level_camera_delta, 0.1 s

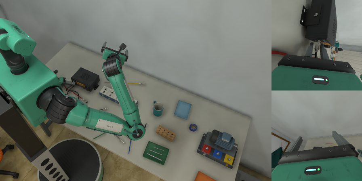R -90 870 917, 1 31 95, 93 34 -12, 110. L -497 1542 1186, 88 46 14, 48 -84 -25, 25. Base. Camera 2388, 2 81 59, 100 -2 0

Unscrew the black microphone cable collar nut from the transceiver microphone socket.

R500500500 L503500500513500526500 B500500500
